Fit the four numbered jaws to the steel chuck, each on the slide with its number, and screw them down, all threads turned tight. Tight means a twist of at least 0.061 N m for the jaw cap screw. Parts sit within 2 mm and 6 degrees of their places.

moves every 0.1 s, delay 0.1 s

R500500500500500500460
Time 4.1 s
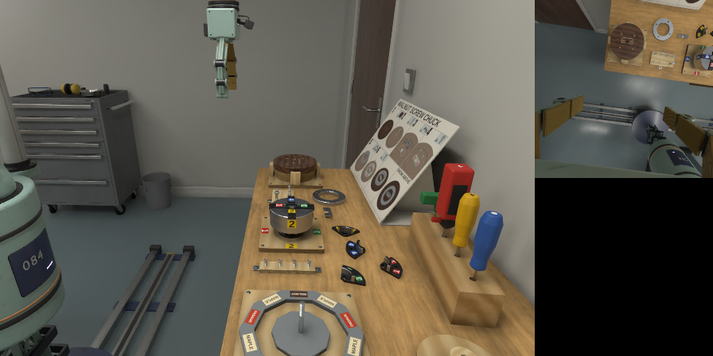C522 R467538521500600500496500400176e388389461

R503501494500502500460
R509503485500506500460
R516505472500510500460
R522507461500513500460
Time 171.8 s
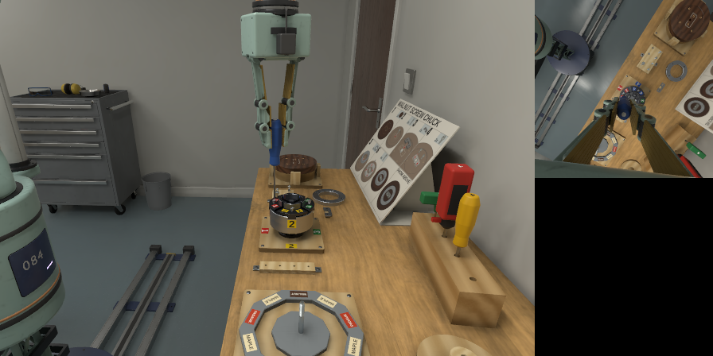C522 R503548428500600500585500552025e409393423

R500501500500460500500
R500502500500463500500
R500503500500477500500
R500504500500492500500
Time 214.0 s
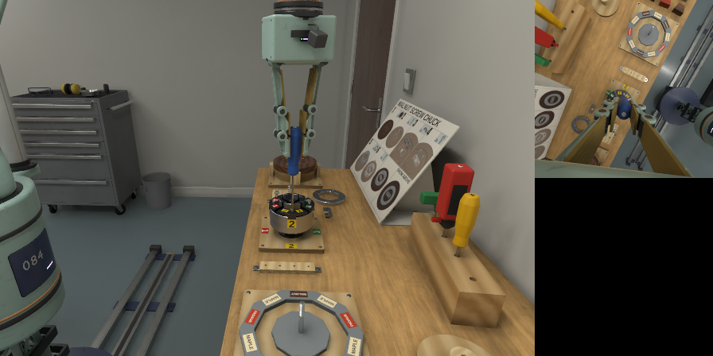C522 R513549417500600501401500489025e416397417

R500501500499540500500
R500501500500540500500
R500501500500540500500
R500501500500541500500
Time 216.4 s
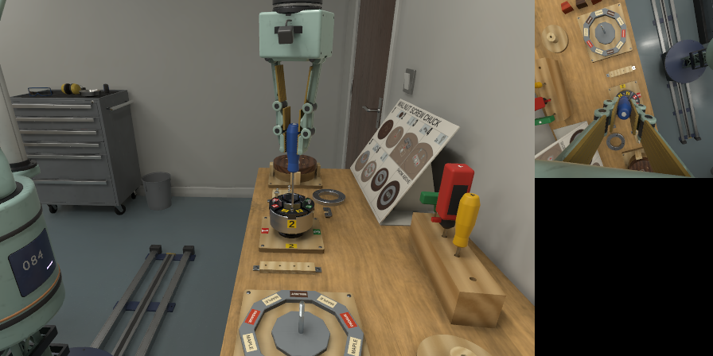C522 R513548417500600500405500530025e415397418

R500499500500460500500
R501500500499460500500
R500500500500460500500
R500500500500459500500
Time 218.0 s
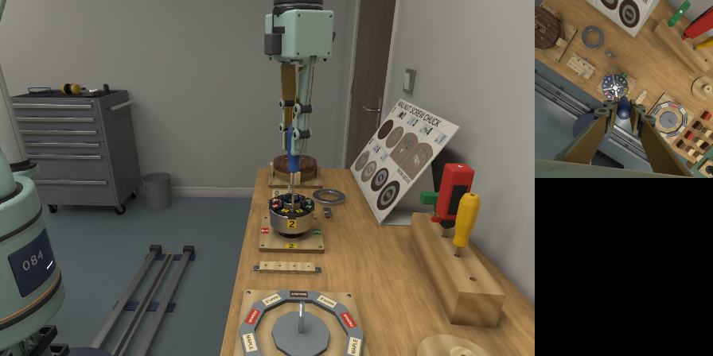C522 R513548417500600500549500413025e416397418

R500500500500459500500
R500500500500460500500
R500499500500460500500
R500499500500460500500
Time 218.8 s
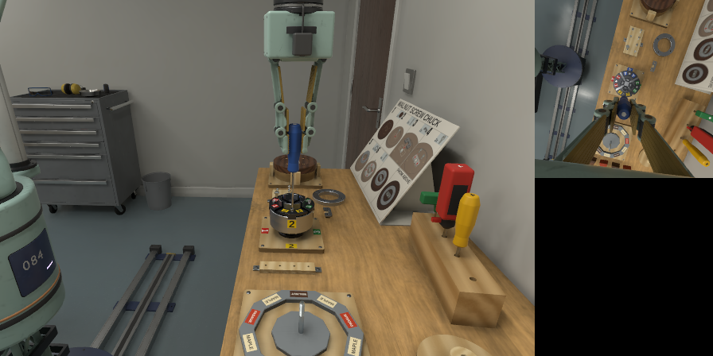C522 R513548417500600500597500524025e416397418

R500500500500460500500
R499500499500459500500
R499502500500462500500
R500504500500477500500
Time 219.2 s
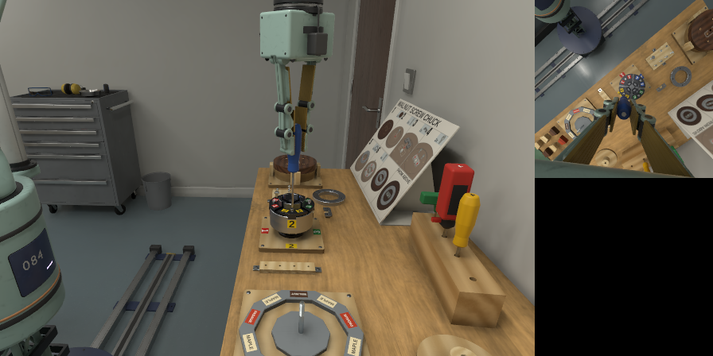C522 R513548417500600500570500571025e416397418

R500504500500492500500
R500502500
R500501500
hold
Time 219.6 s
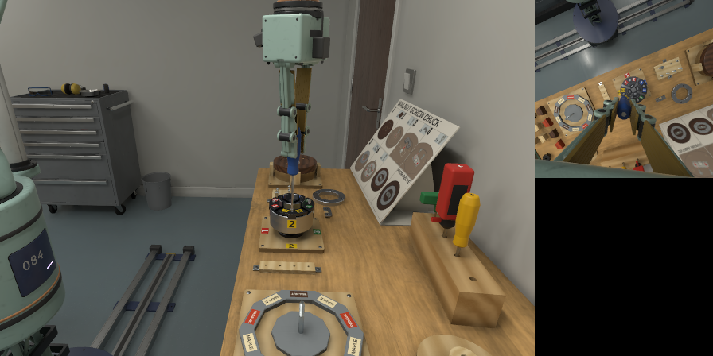C522 R513549417500600500554500584025e416397418

hold
R500501500500517500500
R501501500500534500500
R501501500500540500500
R500501500500541500500
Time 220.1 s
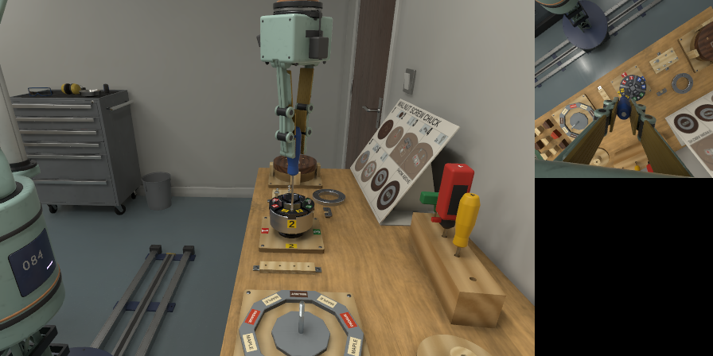C522 R513549417500600500573500568025e416397418

R500501500500541499500
R500501500500540499500
R501501500500540500500
R501501500500541500500
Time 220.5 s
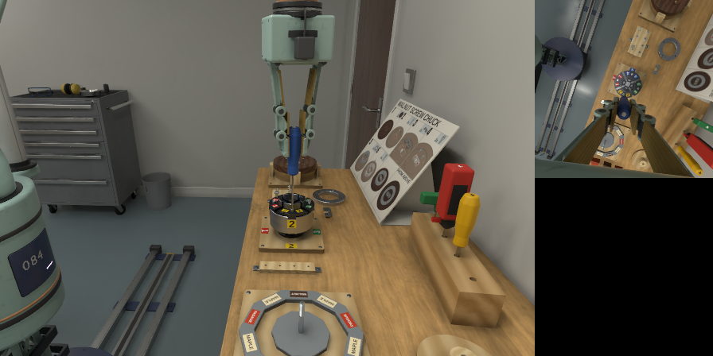C522 R513549417500600500599500513025e416397418

R500501500500541500500
R500501500500540499500
R500501500500540500500
R501501500500540500500
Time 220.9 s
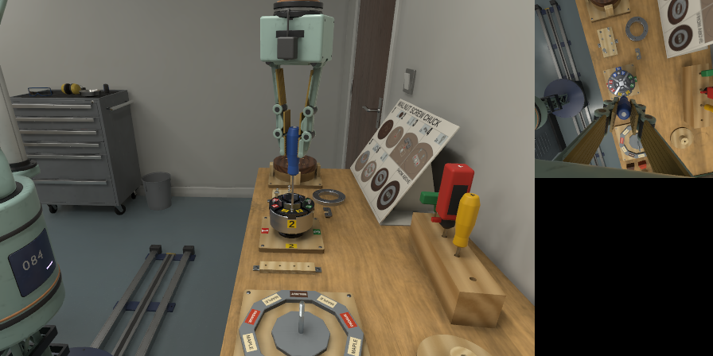C522 R513549417500600500584500446025e416397418

R501501500500540500500
R500501499500541500500
R500501499500541500500
R500501500500540500500
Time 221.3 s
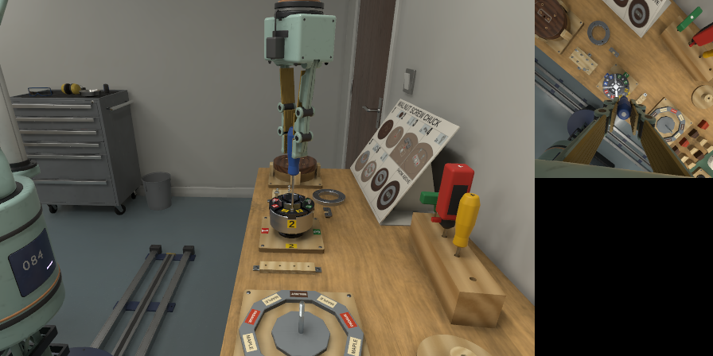C522 R513549417500600500545500411025e417397418

R500501500499540500500
R500501500499541500500
R500501499500541500500
R500501499500540500500
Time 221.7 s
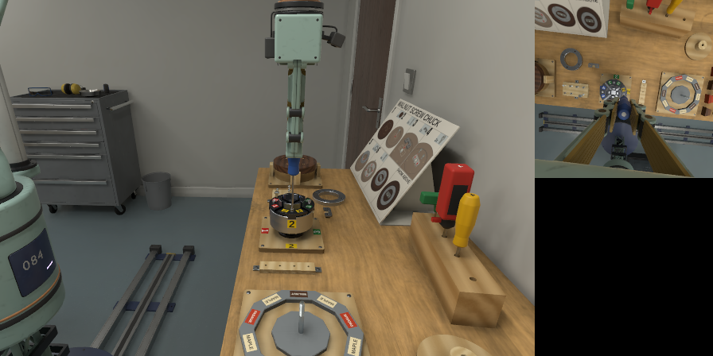C522 R513549417500600500484500401025e417397418

R500501500500540500500
R499501500499540500500
R499501500499540500500
R500501500500541500500
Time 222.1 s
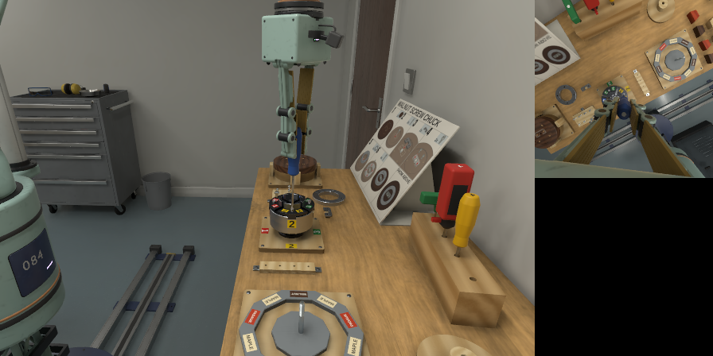C522 R513549417500600500425500434025e416397418

R500501499500541500500
R500501500500540500500
R500501500500540500500
R500501500500541500500
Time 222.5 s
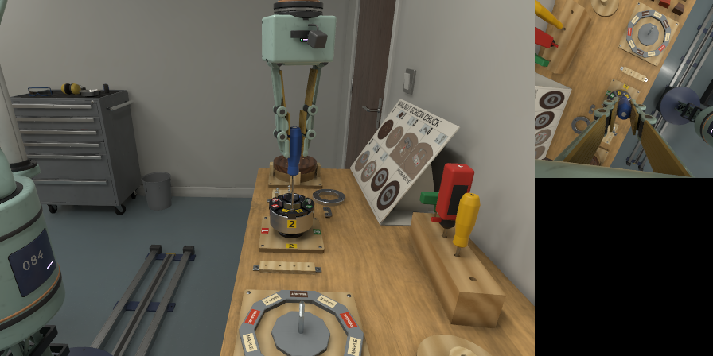C522 R513549417500600500401500489025e416397418

R500501500500541500500
R500501500500540500500
R500501500500540500500
R500501500500541500500
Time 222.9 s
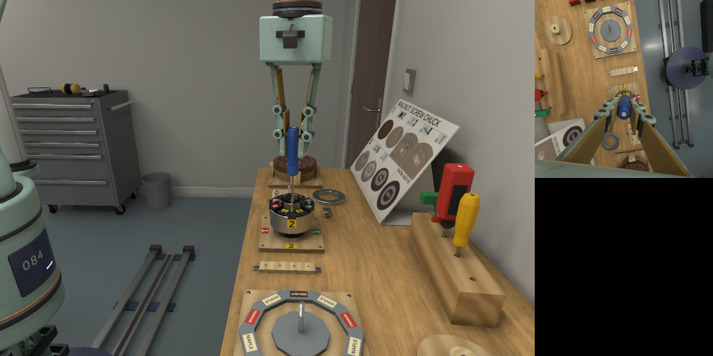C522 R513549417500600500413500549025e416397418

R500501500500541500500
R500501500500539500500
R501501500500535500500
R500501500500529500500
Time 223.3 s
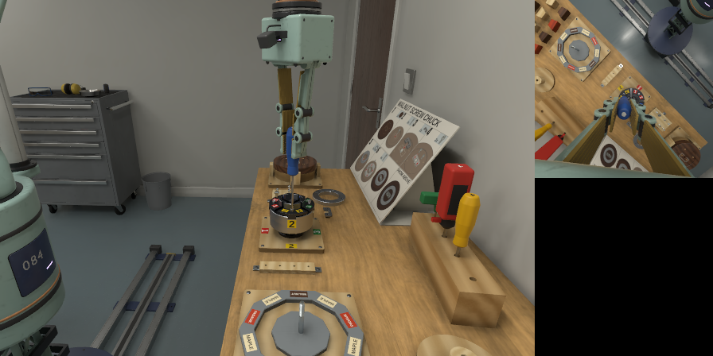C522 R513549417500600500456500590025e416397418

R500501501500521500500
R500501501500514500500
hold
R501501500
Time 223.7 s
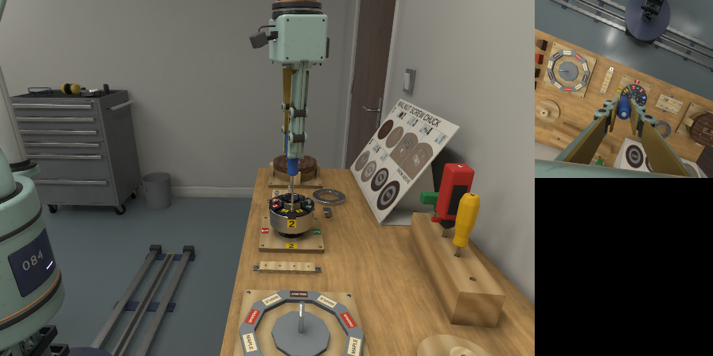C522 R513549417500600500484500599025e416397418

R501501500500500500500
hold
R500501500
R500500500500497500500
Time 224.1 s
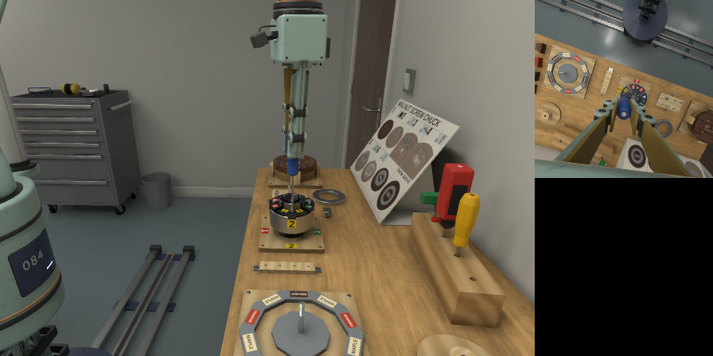C522 R513549417500600500484500599025e416397418

R500497499500482500500
R501494499500467500500
R500494499500460500500
R500498500500460500500
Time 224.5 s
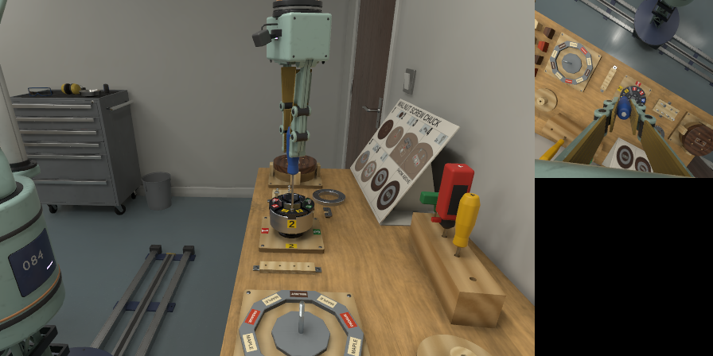C522 R513548417500600500453500588025e415396418

R500500500500460500500
R500500500500460500500
R500500500500460500500
R500500500500460500500
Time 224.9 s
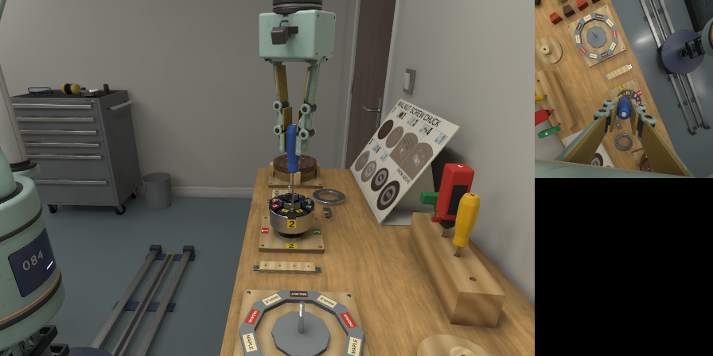C522 R513548417500600500410500545025e415396418

R500500500500460500500
R500499500500459500500
R501500500499460500500
R501500500499460500500
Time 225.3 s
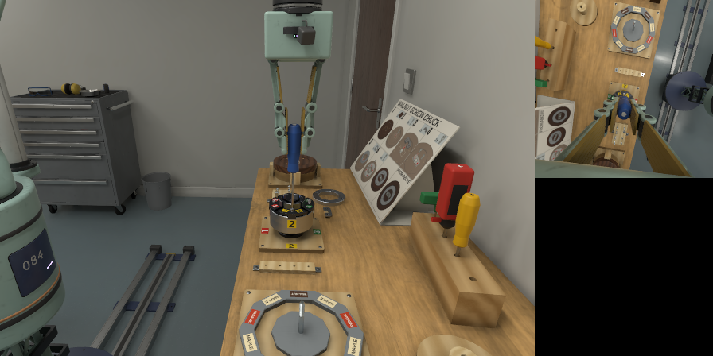C522 R513548417500600500401500484025e415397418

R500500501500460500500
R500499500500460501500
R500499500500459500500
R500500500500459500500
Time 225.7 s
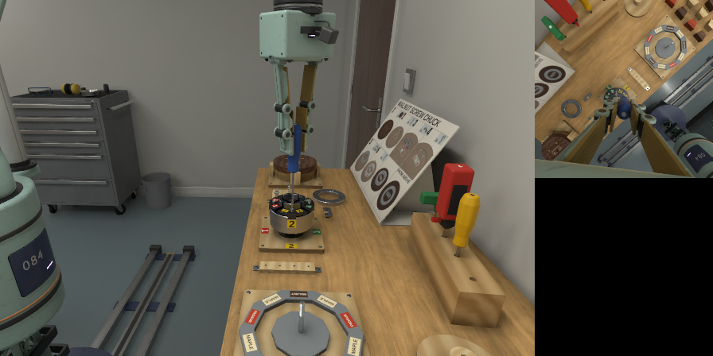C522 R513548417500600500428500430025e416397418

R500500500500460500500
R500500500500460500500
R500500500500460500500
R500500500500460500500
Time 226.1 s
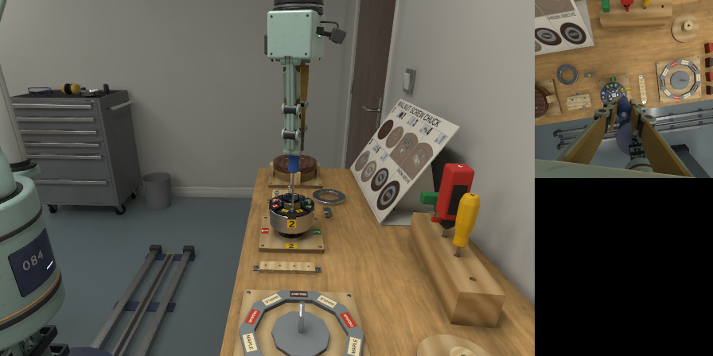C522 R513548417500600500482500402025e416397418

R500500500500459500500
R500500501500459500500
R500499501500460500500
R500500500500460500500
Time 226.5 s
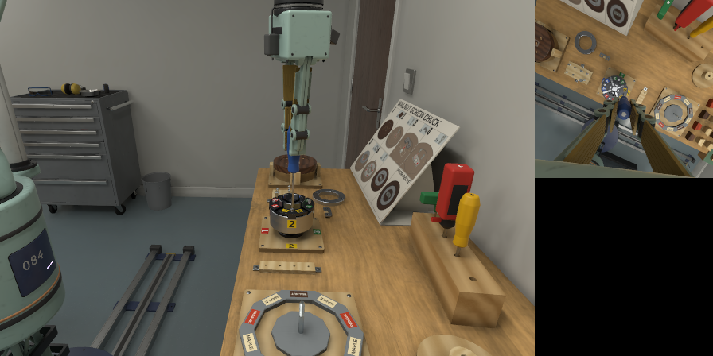C522 R513548417500600500542500409025e416397418

R500500500500460500500
R500500500500460500500
R500499500500459500500
R500500500500459500500
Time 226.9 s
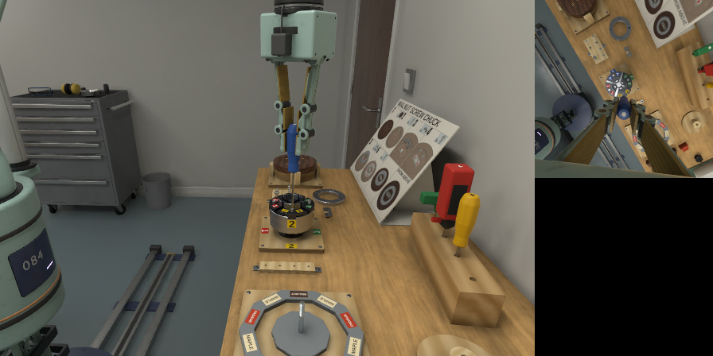C522 R513548417500600500587500450025e416397418

R500500500500460500500
R500500500500460500500
R499499500500460500500
R499500500500460499500
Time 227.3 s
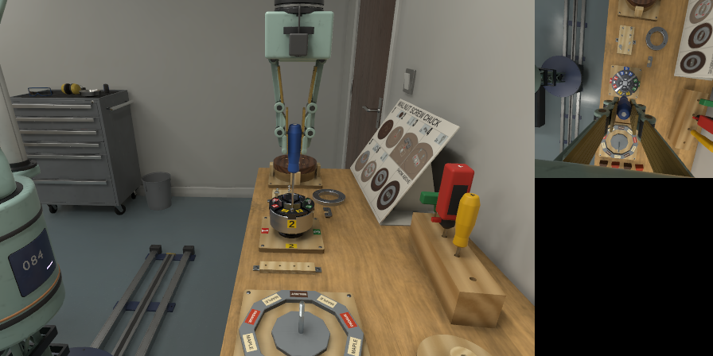C522 R513548417500600500600500510025e416397418

R500500500500460500500
R500500500500459500500
R500501500500459500500
R499501500500463500500
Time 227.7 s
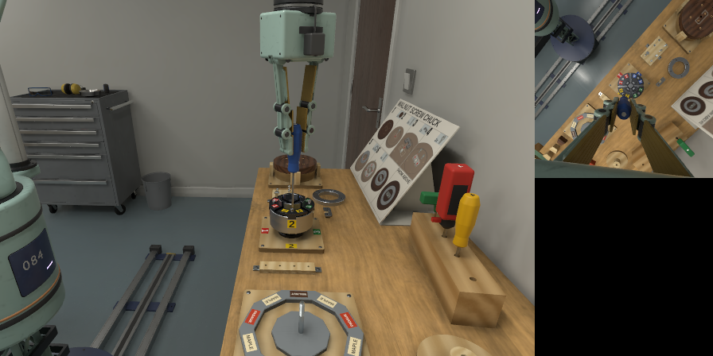C522 R513548417500600500575500566025e416397418

R500503500500477500500
R500504500
R500503500500499500500
hold
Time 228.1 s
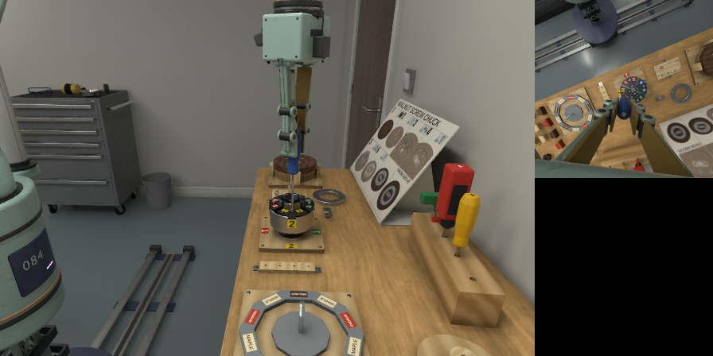C522 R513549417500600500554500584025e416397418

R500500500
hold
R500500500500502500500
R500501500500517500500
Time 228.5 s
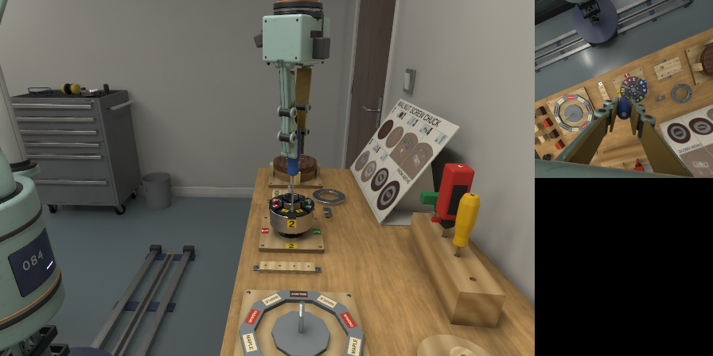C522 R513549417500600500554500584025e416397418

R500501500500532500500
R500501500500539500500
R500501500500541500500
R500501500500541500500
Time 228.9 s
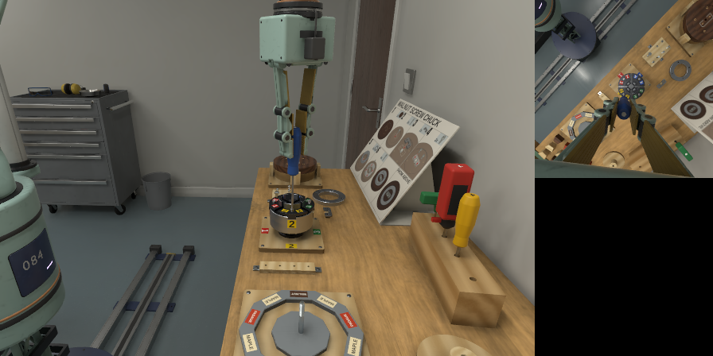C522 R513549417500600500590500543025e416397418

R501501500500540500500
R501501500500540500500
R501501500500541500500
R500501500500541500500
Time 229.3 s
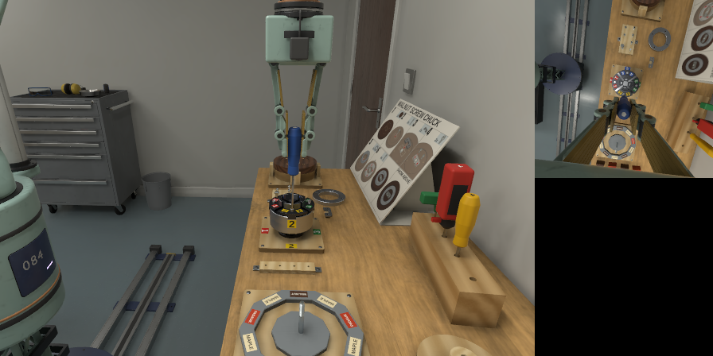C522 R513549417500600500600500490025e417397418

R500501500500541499500
R500501500500540500500
R500501500500540500500
R501501500500541500500
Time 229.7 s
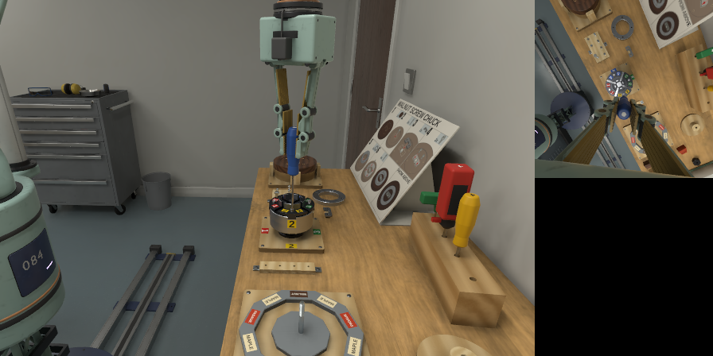C522 R513549417500600500575500434025e417397418

R500501500500541500500
R500501499500540500500
R500501499500540500500
R500501499500541500500
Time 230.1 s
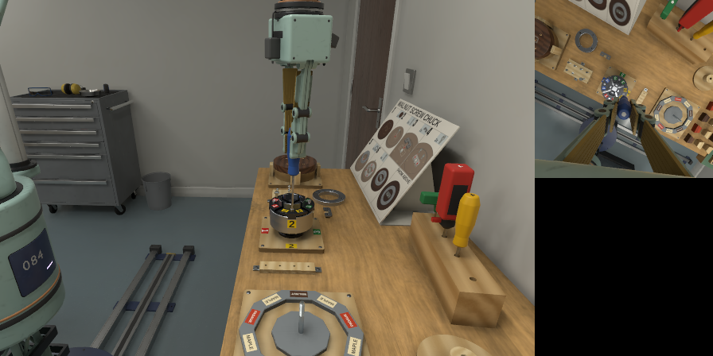C522 R513549417500600500516500401025e417397418

R500501500500541500500
R500501500499540500500
R500501500499540500500
R500501500500540500500
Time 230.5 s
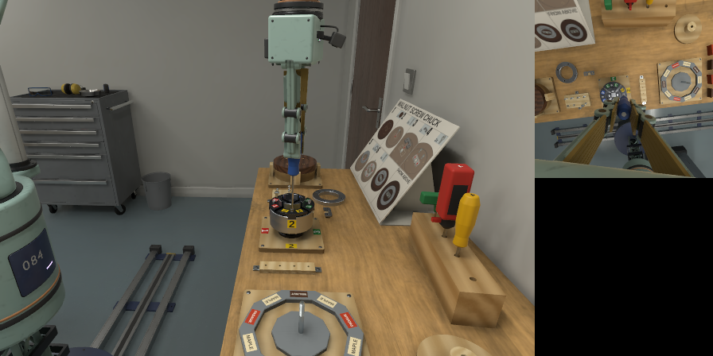C522 R513550417500600500462500407025e417397418

R500501499500540500500
R500501499500541500500
R500501500500541500500
R500501500500540500500
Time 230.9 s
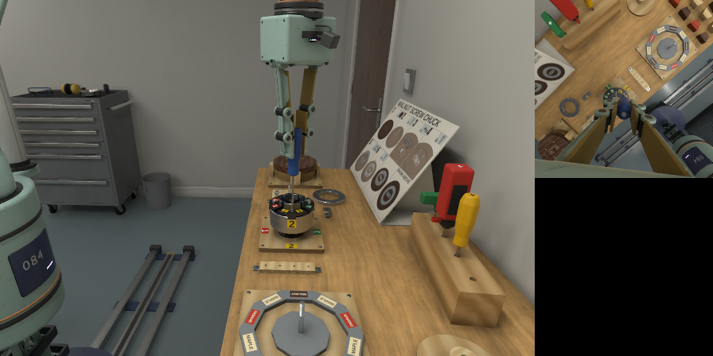C522 R513550417500600500412500453025e417397417

R499501500499540500500
R500501500499540500500
R500501500500540500500
R500501500500540500500
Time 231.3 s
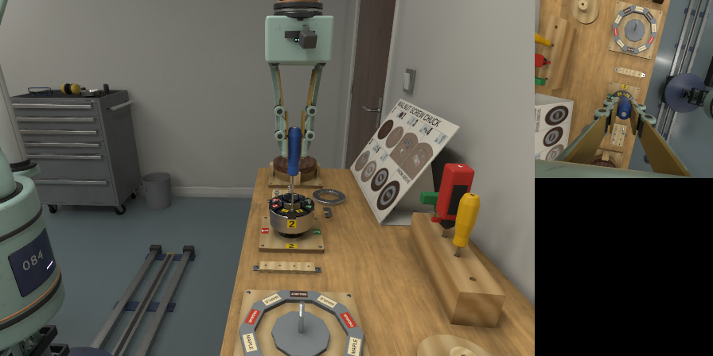C522 R513550417500600500400500505025e417397418

R500501500500541500500
R500501500500541500500
R500501500500540500500
R500501500500540500500
